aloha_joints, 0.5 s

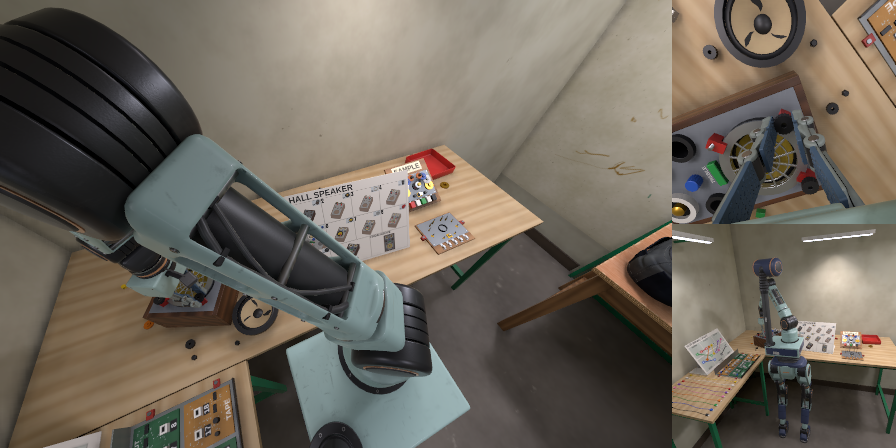R joints -59 33 -12 108 10 40 159, 340 359 954, 1 0 -100, -88 47 0, 23. Torso joints 419. Base. Head -24 52. Camera -11 105 1548, 56 -25 -79, -41 -91 0
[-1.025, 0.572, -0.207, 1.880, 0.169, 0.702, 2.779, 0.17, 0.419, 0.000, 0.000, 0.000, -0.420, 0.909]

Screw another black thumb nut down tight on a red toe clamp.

[-0.985, 0.565, -0.156, 1.879, 0.129, 0.700, 2.610, 0.24, 0.419, 0.000, 0.000, 0.000, -0.419, 0.908]
